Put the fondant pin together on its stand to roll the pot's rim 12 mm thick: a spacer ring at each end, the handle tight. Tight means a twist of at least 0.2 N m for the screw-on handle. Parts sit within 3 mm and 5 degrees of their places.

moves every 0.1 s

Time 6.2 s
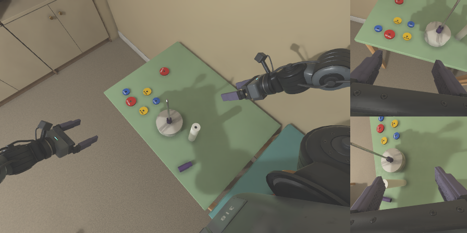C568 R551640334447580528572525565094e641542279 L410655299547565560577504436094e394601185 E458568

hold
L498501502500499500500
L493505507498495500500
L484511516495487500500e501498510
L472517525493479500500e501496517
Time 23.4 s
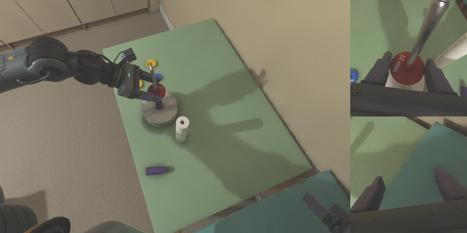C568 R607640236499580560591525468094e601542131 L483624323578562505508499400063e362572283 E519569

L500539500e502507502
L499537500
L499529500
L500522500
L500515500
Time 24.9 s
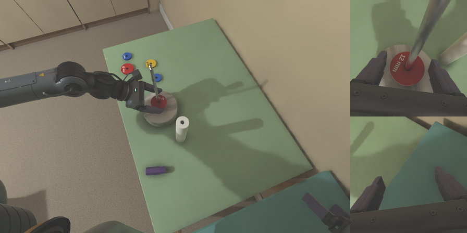C568 R607640236499580560591525468094e601542131 L483643323578562506508499400079e364578285 E519569

L498498500
L487490499
L475482498
L470476497500498502500
L472473495499497504511
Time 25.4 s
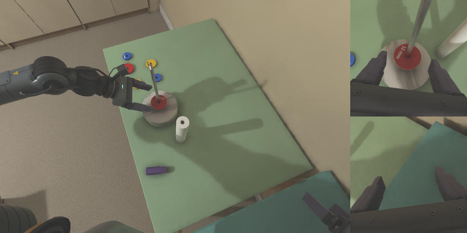C569 R607640236499580560591525468094e601542131 L472634322577563507510499401079e358574277 E519569

L484471491497494508500
L497469487496490512500
L508471483496488514500
L516474479496488514500
L525477475495489513500e535482544
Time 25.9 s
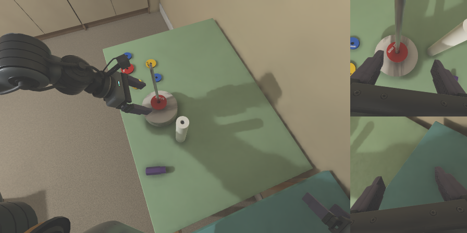C569 R607640236499580560591525468094e601542131 L474619312559579515530496405090e360568280 E519569

L532480472496490513500e551475554
L536483471497490512500
L539487471497491511500e574463548
L539491472497492510500e574451534
L536493475497493508500e570446516
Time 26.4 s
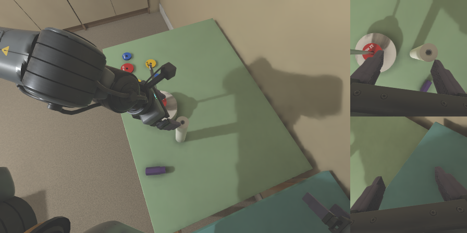C568 R607640236499580560591525468094e601542131 L494611297538591519546499411090e395549306 E519569

L529495479498495506500e554454504
L521497485498497504500e538467498
R499500500 L511498492499498502500e519483498
hold
hold
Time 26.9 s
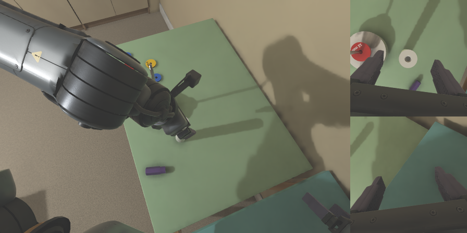C568 R607640236499580560591525468094e601542131 L502610292532593519550500414090e413534306 E519569

hold
L505509502
L509518504
L506522503
L502521501
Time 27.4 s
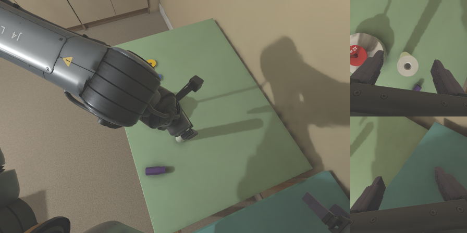C568 R607639236499580560591525468094e601542131 L504618293532593519550500413090e416538308 E519569

L500520500
L500518500
L500511500
hold
hold
hold
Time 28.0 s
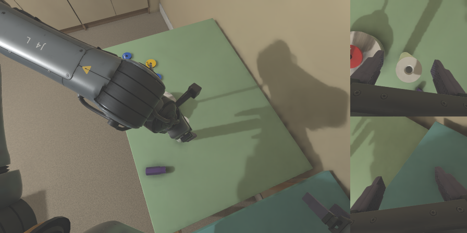C568 R607640236499580560591525468094e601542131 L504624293532593519550500413090e418542310 E519569

L500500500500500500460
L500500500500500500460
L500500500500500500460
hold
L500500500500500500460
L500500500500500500460
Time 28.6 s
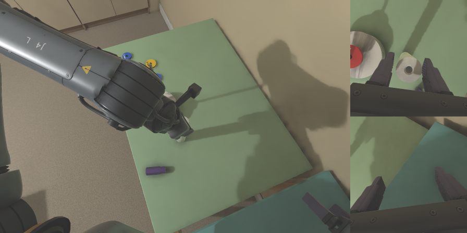C568 R607640236499580560591525468094e601542131 L504624293532593519550500413049e418542310 E519569

L500500500500500500460
L500500500500500500460
L500500500500500500460
hold
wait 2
L500500500500500500460
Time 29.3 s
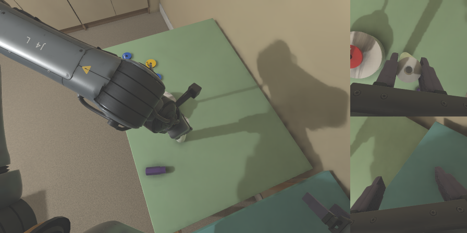C568 R607640236499580560591525468094e601542131 L504624293532593519550500413040e418542310 E519569

L500500500500500500490
L500500500500500500490
L500500500500500500490
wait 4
R500499500 L500499500
R500495500e500495500 L500495500e499493499
R500489500e501489500 L500489500e499486499
R500484500e501483501 L500483500e499482500
R500480500e500480500 L500478500e499480500
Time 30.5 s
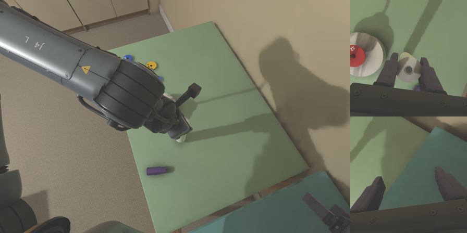C569 R607639236499580560591525468094e601543131 L504623293533593519550500413040e417543310 E519569

R500476500e498478499 L500474500e498477499
R500476500e498478499 L500475500e498477499
R500478500e499479499 L500477500e499479499
R500480501e500481500 L500480500e499480500
R500482500e501482500 L500482501e499482500
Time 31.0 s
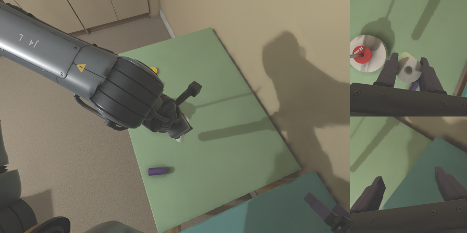C569 R607638236499580560591525468094e600542131 L504622293532593519550500413040e417542310 E519569

R500482500e501481500 L500481501e499481500
R500480500e500480500 L500479500e499480500
R500480500e500481500 L500480500e500480500
R500480500e500480500 L500480500e500480500
R500482500e501480501 L500481500e500480500
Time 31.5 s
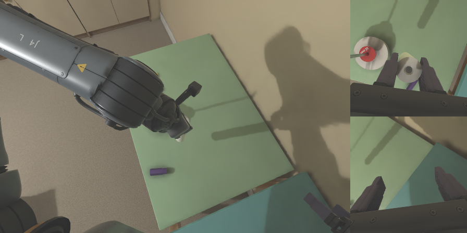C569 R607638236499580560591525468094e600542130 L504622293532593519550500413040e417542310 E519569

R500481500e501481500 L500480500e499480500
R500479500e500480500 L500478500e499479500
R500479500e500479500 L500479500e499479500
R500480500e500480500 L500480500e500479500
R500480501e501480501 L500480500e500480500
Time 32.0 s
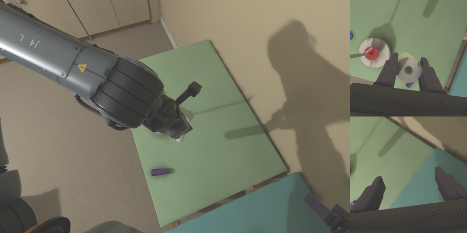C569 R607638236499580560591525468094e600543130 L504622293533593519550500413040e417542310 E519569

R500481501e501480501 L500480500e499480500
R500482500e500481500 L500481500e499481500
R500483500e501482500 L500482500e500482500
R500486500e503484501 L500486500e501484501
R501492500e503489501 L500491500e501489501
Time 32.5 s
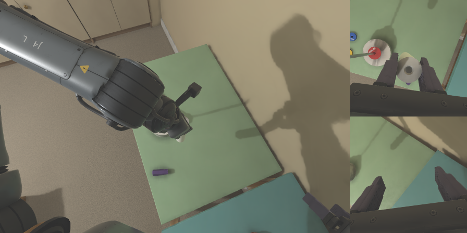C568 R607639236499580560591525467094e601543131 L504623293533593519550500413040e417542310 E519569

R500497500
hold
L500499500
hold
hold
L495488507500497500500
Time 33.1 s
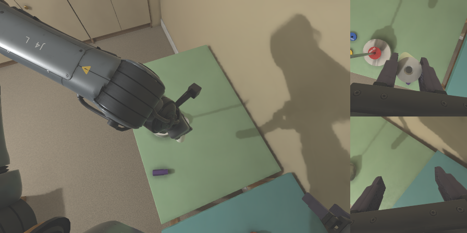C568 R607640236499580560591525468094e601542131 L504624293532593519550500413040e418542310 E519569

L491476514500494500500
L487468520500491500500e479483490
L484465522500489500500e477473483
L480464523500488500500e475471480
L478465524500487500500e475472478
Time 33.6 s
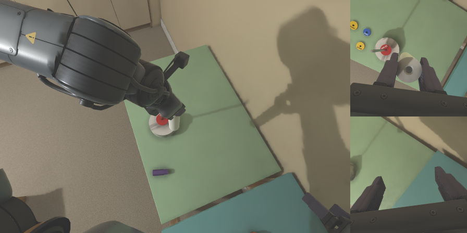C569 R607640236499580560591525468094e601542131 L496607303529593523564500423040e406531303 E519569

L475467524500486500500e475478478
L472470523501485500500e476480477
L472476519501485500500e479483478
L474482516500487500500e483485480
L478488513500490500500e486491485
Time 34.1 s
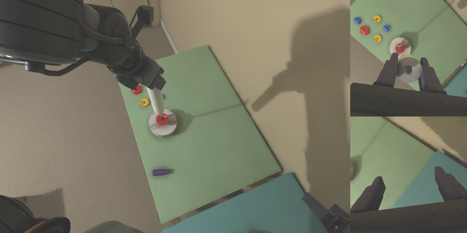C569 R607640236499580560591525468094e601542131 L482593314521593530582499443040e394521291 E519569

L483491510501493500500e489493488
L491496505500496500500e495496493
hold
L500499500
hold
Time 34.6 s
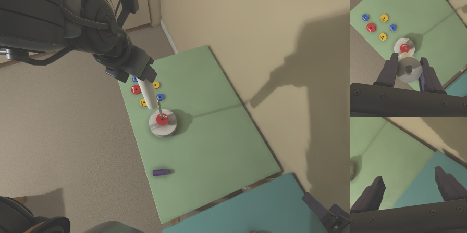C568 R607640236499580560591525468094e601542131 L477591317519593532586499449040e391519288 E519569

L501499502
L506500510
L511502518501500500500
L510505517
L507508511
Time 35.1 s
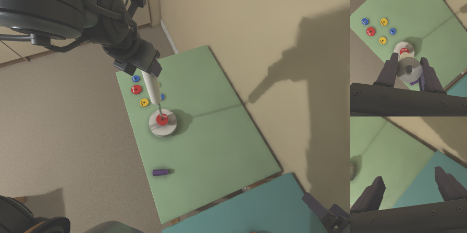C568 R607640236499580560591525468094e601542131 L481592323519593532586500449040e395520291 E519569

R500500500 L503510505
L501511502
L500511500
L500512500
L500517500e502504503
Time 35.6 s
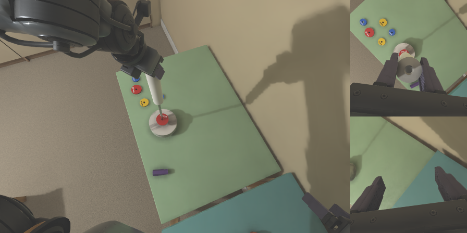C569 R607640236499580560591525468094e601542131 L481598324519592533586500449040e396522293 E519569

L499522500
L499530500
L500538500
L500542499
L500543499e509517514
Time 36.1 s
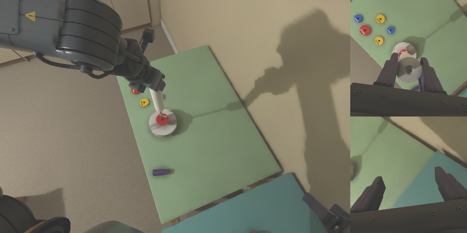C568 R607639236499580560591525467094e601542131 L481617324519592533586500449040e398530299 E519569

L500544500e510517513
L500543500e510520513
L500542499e510522513
L500540499e509522512
L499534500
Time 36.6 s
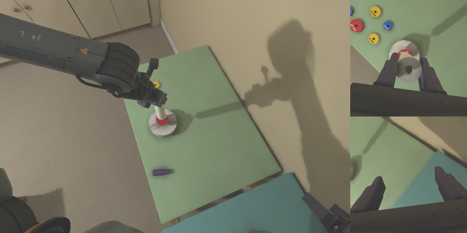C568 R607640236499580560591525468094e601542131 L481641324519592533586500449040e404541307 E519569

L500525500e503520507
L500517500e500518505
L500512500e500516504
L500506500
hold
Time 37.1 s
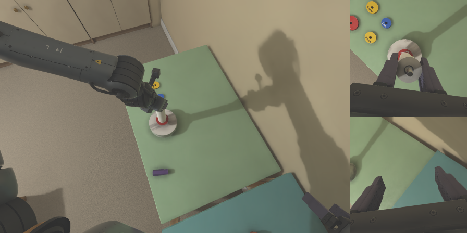C568 R607640236499580560591525468094e601542131 L482651324519592533586500449040e404550309 E519569

hold
L500501499500500500522
hold
hold
hold
hold
